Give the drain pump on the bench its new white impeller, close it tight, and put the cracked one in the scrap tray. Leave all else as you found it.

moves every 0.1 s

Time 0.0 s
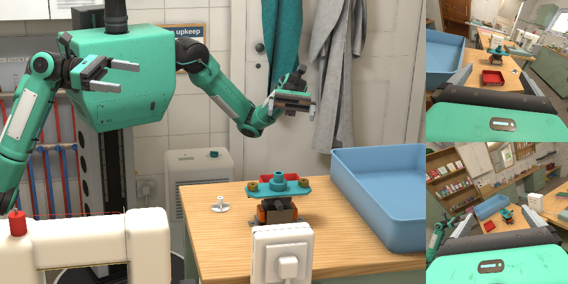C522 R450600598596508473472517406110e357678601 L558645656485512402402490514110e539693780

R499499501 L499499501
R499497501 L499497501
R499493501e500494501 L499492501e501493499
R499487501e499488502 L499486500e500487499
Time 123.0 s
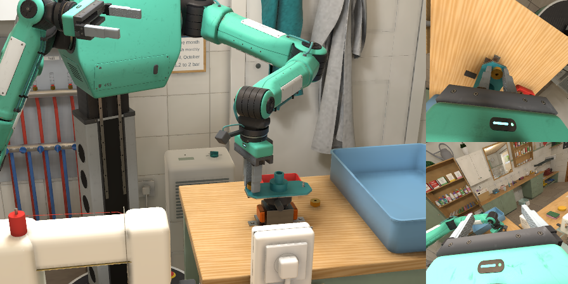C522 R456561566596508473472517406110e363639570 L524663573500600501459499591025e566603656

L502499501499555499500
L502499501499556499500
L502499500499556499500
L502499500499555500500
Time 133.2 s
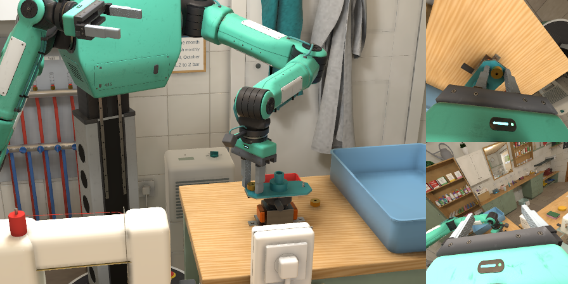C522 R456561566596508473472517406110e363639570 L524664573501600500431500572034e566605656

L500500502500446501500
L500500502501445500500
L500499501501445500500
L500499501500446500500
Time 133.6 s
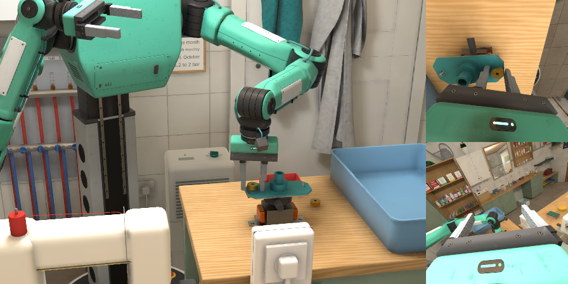C522 R457561566596508473472517406110e363639570 L524664573500600501400500498034e565608656

L500499502500445500500
L500499501500445500500
L500499501500446500500
L500499501500446500500
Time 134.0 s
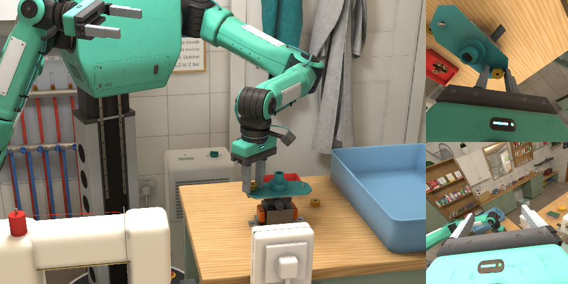C522 R456561566596508473472517406110e363639570 L524664573499600501427500432034e564612657

L500499501500446500500
L499499501500449501500
L500499501500468500500
hold
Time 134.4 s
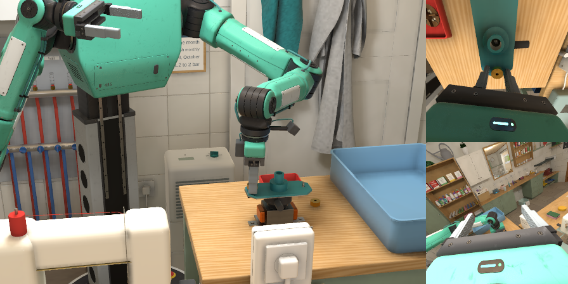C522 R456561566596508473472517406110e363639570 L524663573499600500493500400034e563616658

hold
hold
L500499501500523500465
L500499502500546500500
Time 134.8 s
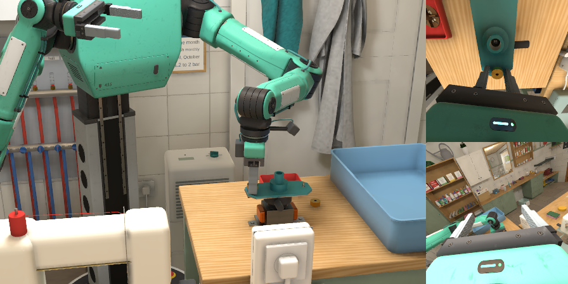C522 R456561566596508473472517406110e363639570 L524664573499600500483500401033e563615658

L500499502500554500500
L500499502500555500500
L500499502500555500500
L500499502499554500500
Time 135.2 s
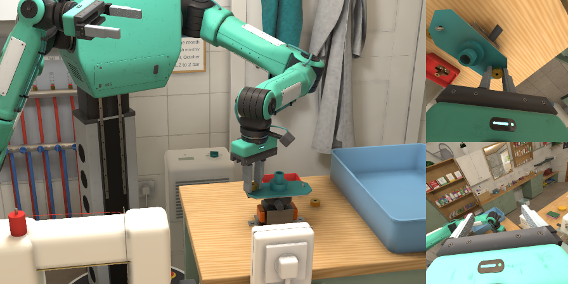C522 R456561566596508473472517406110e363639570 L524664573499600501417500445024e565611657

L500499502499555500500
L500499502499555500500
L500500502499555500500
L500500502499555500500
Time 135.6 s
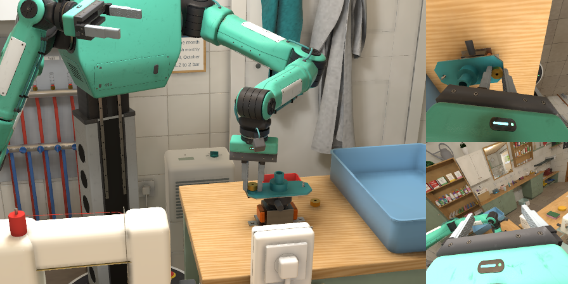C522 R456561566596508473472517406110e363639570 L524664573500600501403500525024e565607656

L500500502499554500500
L500500502499554500500
L501500502499555500500
L501500502499554500500
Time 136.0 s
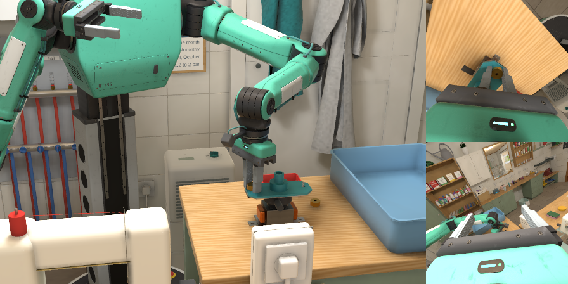C522 R456561566596508473472517406110e363639570 L524664573500600501452499588024e566603656

L501500502499555499500
L501500502499554499500
L500500502499550500500
L500500502500542500500
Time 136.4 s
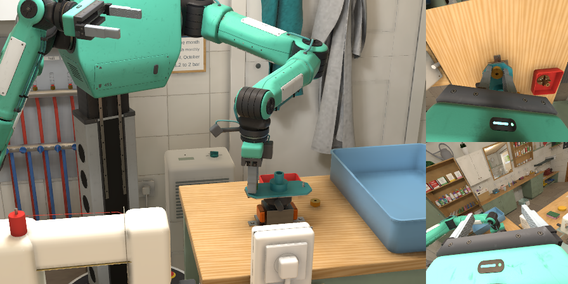C522 R456561566596508473472517406110e363639570 L524664573500600500525500597025e567601656

L500499502500535500500
L500499502500527500500
L500499502500516500500
hold
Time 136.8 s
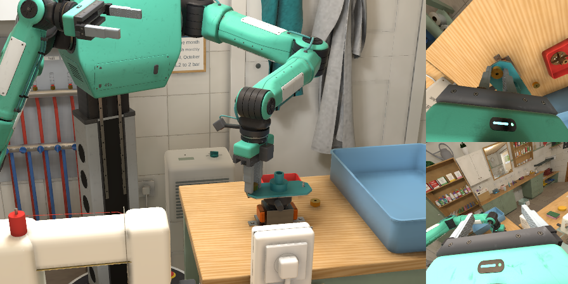C522 R456561566596508473472517406110e363639570 L524664573500600500560500580025e567599656

hold
L500499502499512500500
L500499502499525500500
L500499502500526499500
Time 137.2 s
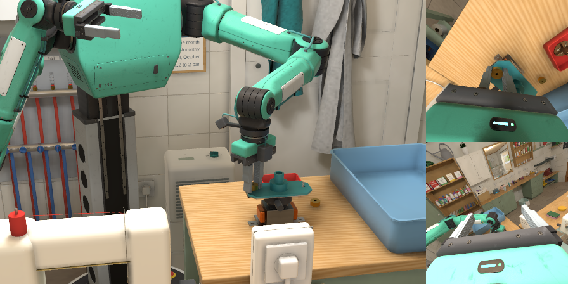C522 R456561566596508473472517406110e363639570 L524664573500600499575500567024e567599656

L500499502500521499500
L500499502500514500500
hold
hold
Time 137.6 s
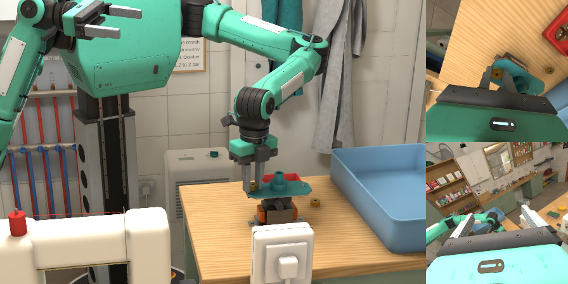C522 R456561566596508473472517406110e363639570 L524664573501600500585500552025e567598655

L500499501499502500513
hold
hold
hold
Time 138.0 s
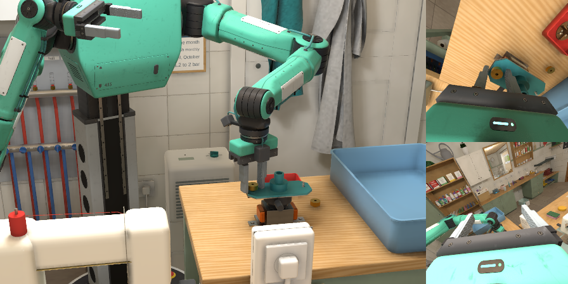C522 R457561566596508473472517406110e363639570 L524664573501600499586500551038e568598656

hold
hold
hold
L500489502
L501479502500497500500
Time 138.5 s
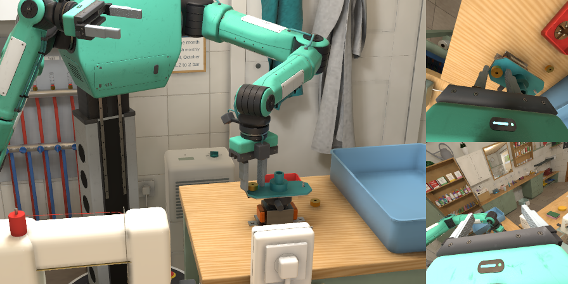C522 R457561566596508473472517406110e363639570 L524661573501600499586500551038e568598656

L505469504500489500500
L511466508500480500500
L524473515500471500500
L535484521501463500500
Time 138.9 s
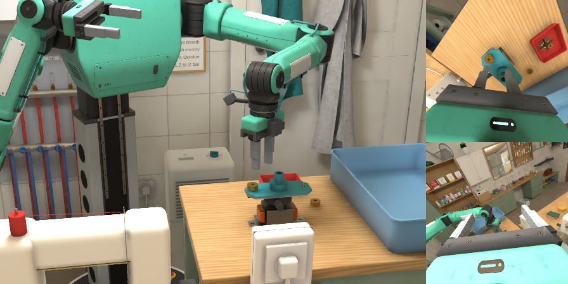C522 R456561566596508473472517406110e363639570 L532649577501600499563500578038e572592660

L539496522501460501500
L537504521500461501500
L527507516500469500500
L518506511500477500500
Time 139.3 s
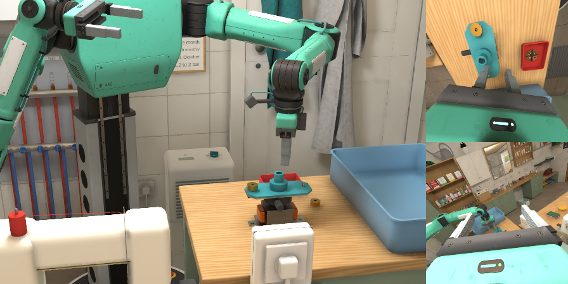C522 R457561566596508473472517406110e363639570 L545650584501600500520500598038e578593672

L517508511500476500500
L522511513500471500500
L528516517500463500500
L531521519500457500500
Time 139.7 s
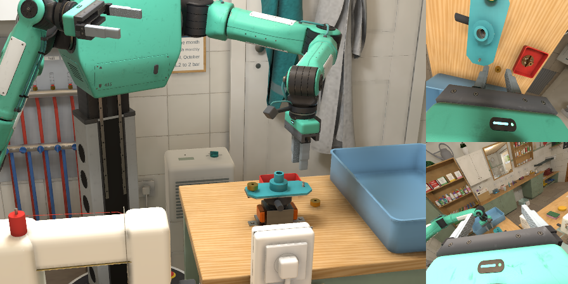C522 R457561566596508473472517406110e363639570 L557657591501600500467500594038e581595679

L532528518500454500500
L528535516500455501500e503512517
L520542512500459501500e500515511
L512545507500465500500e496521503
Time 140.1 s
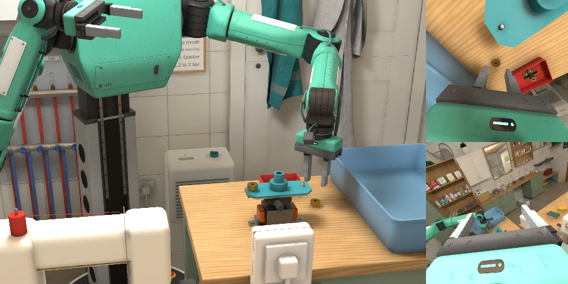C522 R457561566596508473472517406110e363639570 L567671596499600500421499561038e582601687

L505537503500476500500
L501524501499487500500
L499511501499495499500
hold
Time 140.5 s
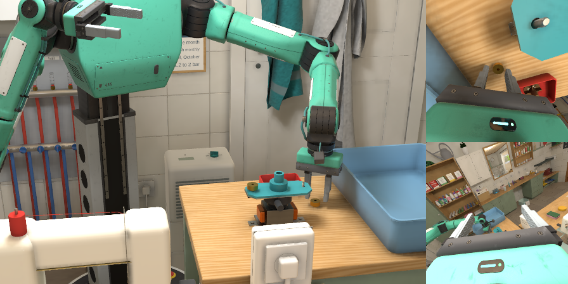C522 R457561566596508473472517406110e363639570 L568683597500600500408500539038e581607688

L499499501500500500500
hold
L499499500
hold
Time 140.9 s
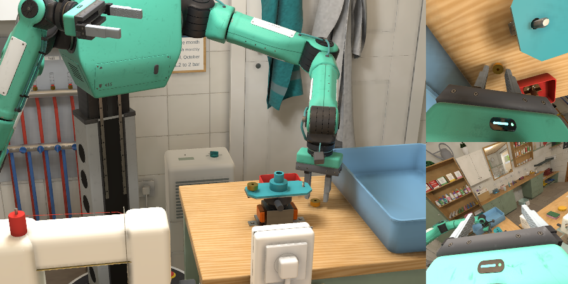C522 R457561566596508473472517406110e363639570 L568683597500600500408500539038e581607688

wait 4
L499499500
hold
hold
L499499501
hold
hold
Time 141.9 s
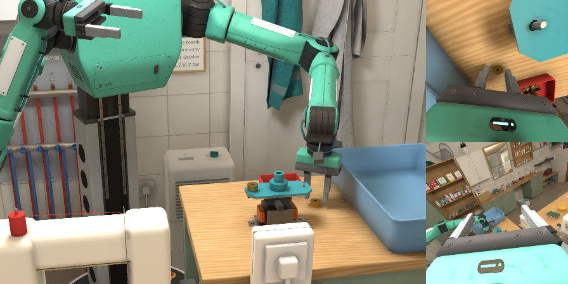C522 R457561566596508473472517406110e363639570 L568683597500600500408500539038e581607687

L499503502
L498507503
L498509502
L499508501
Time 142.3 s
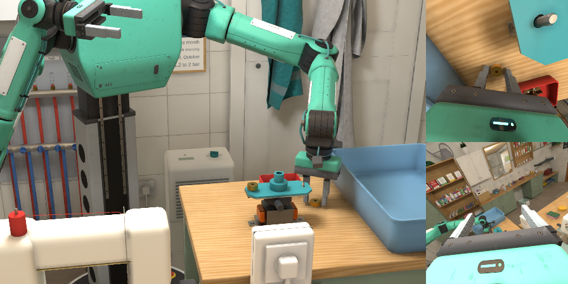C522 R457561566596508473472517406110e363639570 L568686597500600500408500539038e580608687

hold
hold
hold
L500499501500500499462
hold
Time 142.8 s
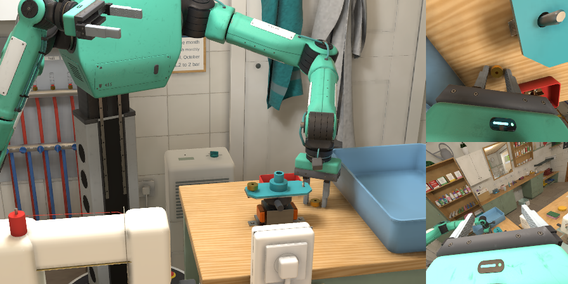C522 R457561566596508473472517406110e363639570 L568687598500600500408500539031e580609687

L499499500
hold
hold
hold
L499490501500492500500
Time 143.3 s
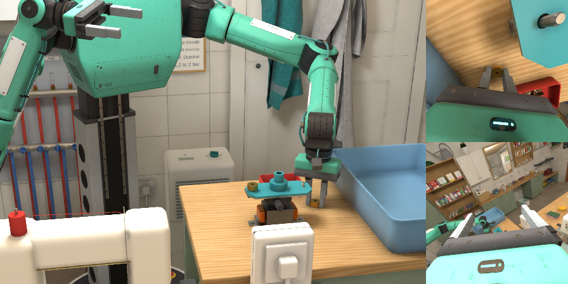C522 R457561566596508473472517406110e363639570 L568687597501600500408500540025e580609687

L499480501500483501500
L500475501500471501500
L499476501500462500500
L498477499500458500500
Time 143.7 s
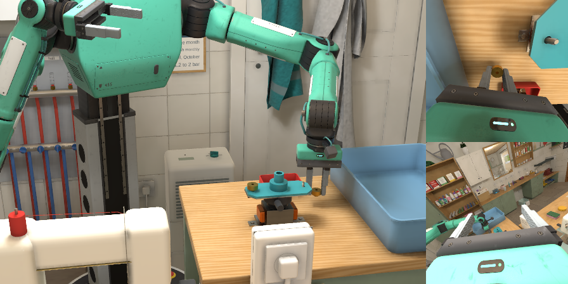C522 R457561566596508473472517406110e363639570 L568678597500600500400500499025e581606689

L498479499500457501500
L497480498500456501500
L496482497501456500500
L496483495501456500500
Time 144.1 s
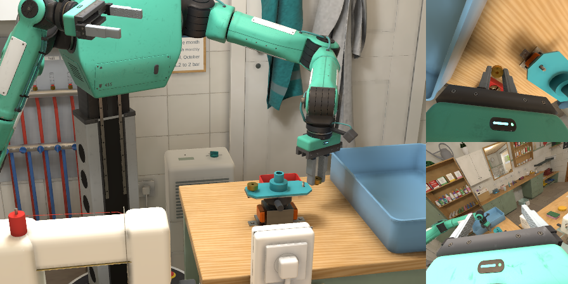C522 R457561566596508473472517406110e363639570 L567670596500600500417500445025e581606688

L495484494500457500500e499496492
L495484494500456501500
L494485493500457501500
L494487492500457500500
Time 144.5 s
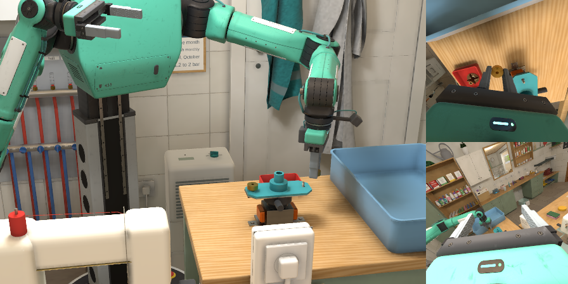C522 R457561566596508473472517406110e363639569 L565663593499600500476500403025e581605685

L493488490500457500500
L492491490501460500500
L493492491501465500500
L494494493500472500500
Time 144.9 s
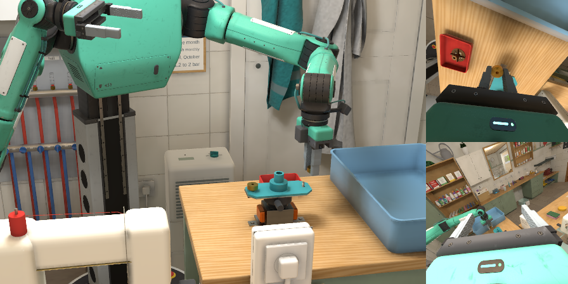C522 R457561566596508473472517406110e363639569 L562659588500600500535500406025e579605680

L495495494499476500500
L493495491500471501500
L490494486500463501500
L488495483500460500500
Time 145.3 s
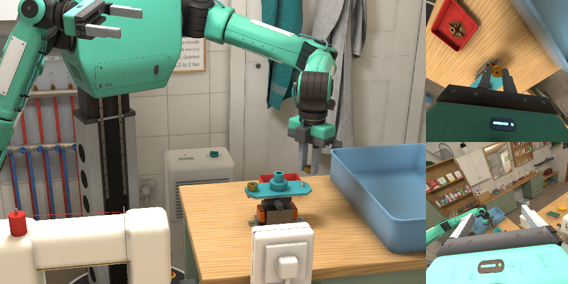C522 R457561566596508473472517406110e363639569 L559657584500600500573500431025e577607675

L488497482500462500500
L490502487500472500500e479534482
L495507494500482500500e468559486
L499508501500491500500e476544494
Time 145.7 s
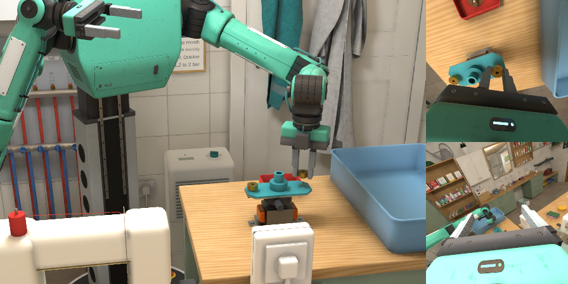C522 R456561566596508473472517406110e363639570 L555658578500600500594500466025e568620668

Le490516497
L501499502
hold
hold
hold
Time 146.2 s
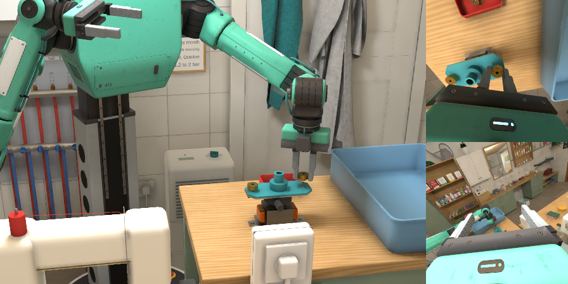C522 R457561566596508473472517406110e363639570 L555659578500600500596500470025e566624668

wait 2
L500500501
L500503500
L500505500
L500505500
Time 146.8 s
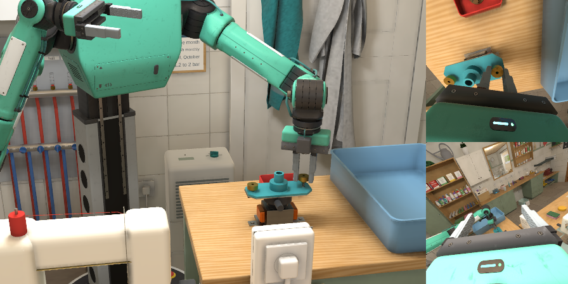C522 R457561566596508473472517406110e363639570 L555661577500600500596500470025e565625668

L499504501
L499504501
L500504501
hold
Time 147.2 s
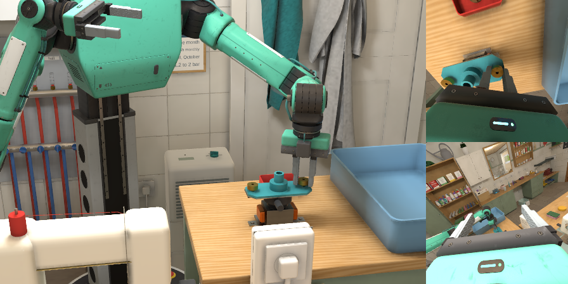C522 R457561566596508473472517406110e363639570 L555663577500600500596500470025e565625668

hold
L500500501500523500500
L500500502499546500500
L500500501499554500500
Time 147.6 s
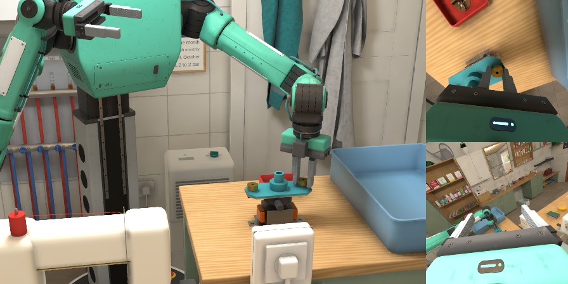C522 R456561566596508473472517406110e363639570 L555663577500600500581500441025e566623669

L500500501500555499500
L501500501499555499500
L501500501499556499500
L501500500499555499500
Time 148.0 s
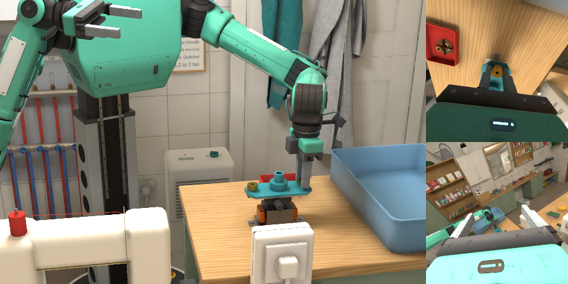C522 R456561566596508473472517406110e363639570 L555663578499600501510501401025e569618669

L501500500499555499500
L501500499498555499500
L501500499498556499500
L501500499498556500500
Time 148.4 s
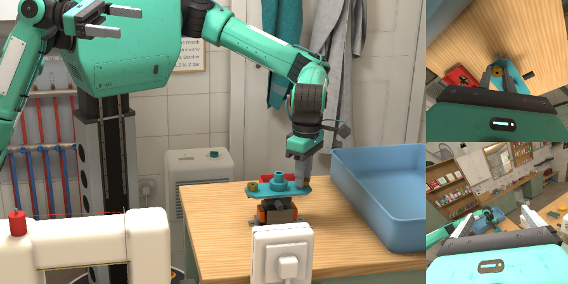C522 R457561566596508473472517406110e363639570 L555663578500600501442501419025e571614669

L501500498498556500500
L500500498498555500500
L500500498498555500500
L499499498498556500500
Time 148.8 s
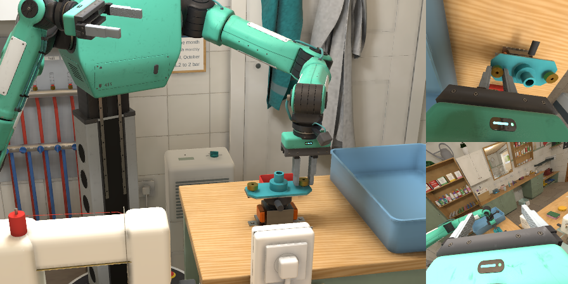C522 R457561566596508473472517406110e363639570 L556663579500600502400500499025e573610669

L499499498498556500500
L498499498499556500500
L498499498499556500500
L497499498499556501500
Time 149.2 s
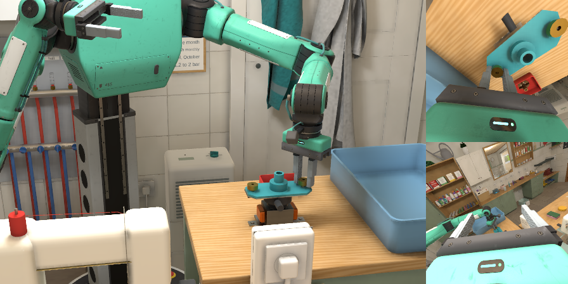C522 R457561566596508473472517406110e363639570 L556663578501600501432500573025e574607669

L497499499499556500500
L497499499499556500500
L496499499499556501500
L496499500499556501500
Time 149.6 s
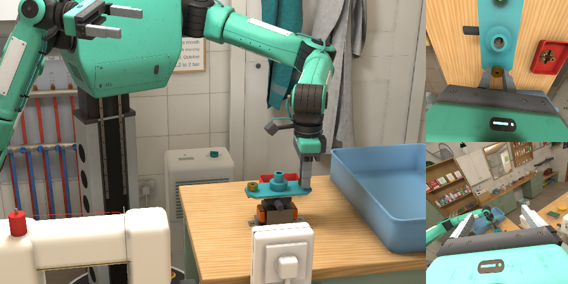C522 R457561566596508473472517406110e363639570 L556663578501600501509499600025e574604669

L496499500499556500500
L496499501499556500500
L496499501499556500500
L496499502499556501500
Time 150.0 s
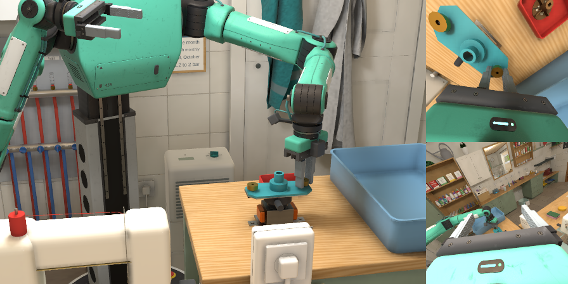C522 R457561566596508473472517406110e363639570 L556663578501600500580499560025e575601669

L497499502500551501500
L497499503500533500500
L498499503500512500500
L498499503
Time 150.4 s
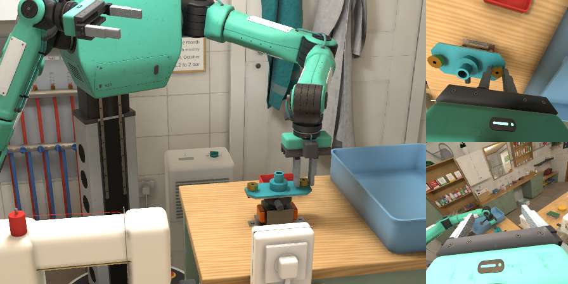C522 R457561566596508473472517406110e363639570 L556663577501600499599500515025e575600669

hold
L499498502500500500500
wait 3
L500499501
hold
hold
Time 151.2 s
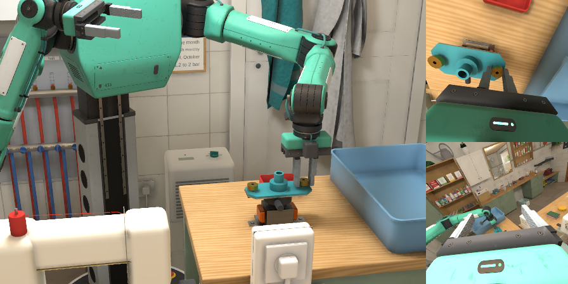C522 R456561566596508473472517406110e363639570 L556663577501600499599500515025e575600669

hold
L500499502500496500510
L499499502500477501500
L498499503500457501500
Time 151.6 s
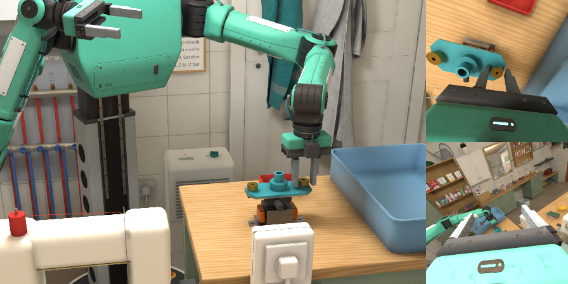C522 R457561566596508473472517406110e363639570 L556663578500600499596500529035e575601669

L498499502501447501500
L499499501501445500500
L500499500500445500500
L500499501500446500500
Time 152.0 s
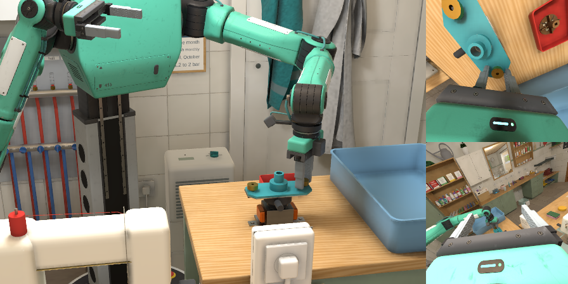C522 R457561566596508473472517406110e363639570 L556663578501600500545500589035e575603669

L500499502500445501500
L499499501500446501500
L499499501500446500500
L499499500500445500500
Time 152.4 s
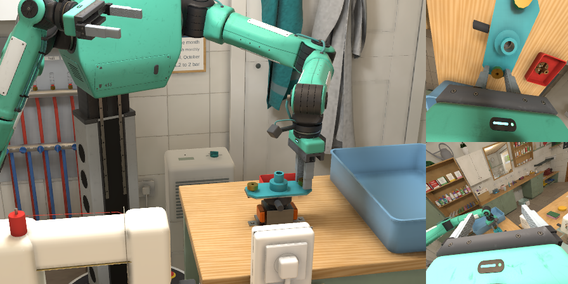C522 R457561566596508473472517406110e363639570 L556663578500600500465500594035e574605669

L500500501500445500500
L500500501500446500500
L500499501500446501500
L500499501500445501500
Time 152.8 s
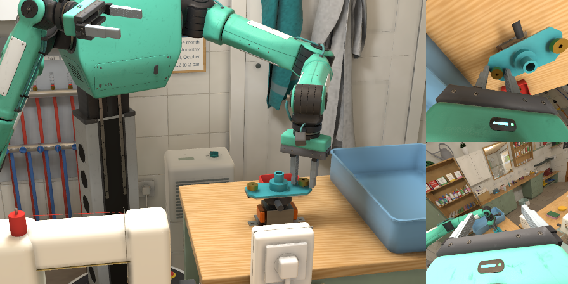C522 R457561566596508473472517406110e363639570 L556663578500600500408500538035e573608669

L500499501500445500500
L500499501501445500500
L499498501500446500500
L499499501500446500500
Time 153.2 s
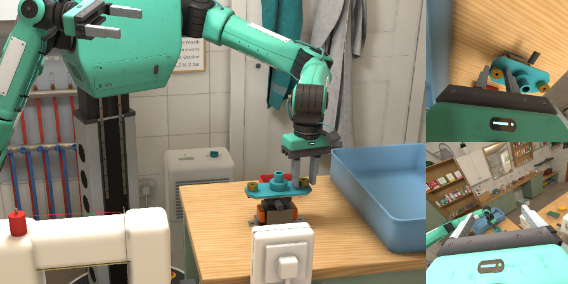C522 R457561566596508473472517406110e363639570 L556663578500600500409500458035e572611669

L500499501500445501500
L500499500500444501500e494512497
L500500501501445500500
L499500501501446500500
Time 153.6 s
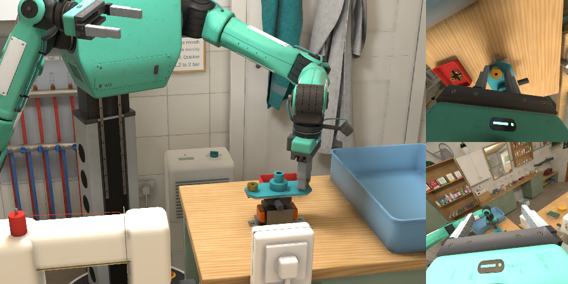C522 R457561566596508473472517406110e363639570 L556663577499600500460500408035e571615669

L500499501500445500500
L500499501500449500500
L500499501500468500500
hold
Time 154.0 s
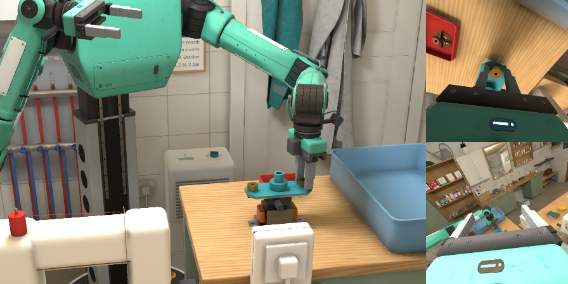C522 R457561566596508473472517406110e363639570 L556663577500600500537500407035e569619669

hold
hold
L499499501500523500464
L499499501500546500500
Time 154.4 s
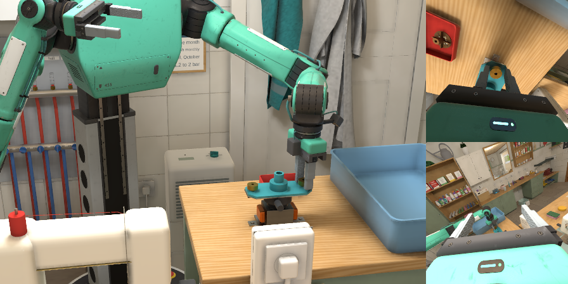C522 R457561566596508473472517406110e363639570 L556663578500600501525501403027e569618669

L500498499499555500500
L500498499499556500500
L500498499499555500500
L500498499499555500500
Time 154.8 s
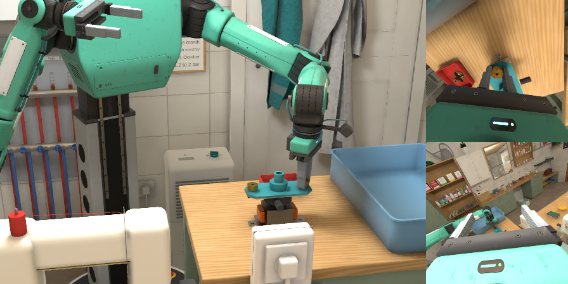C522 R457561566596508473472517406110e363639570 L556663578499600501446501416025e571614669

L500498499498555500500
L500498499498556500500
L500499499498556500500
L500499499498555500500
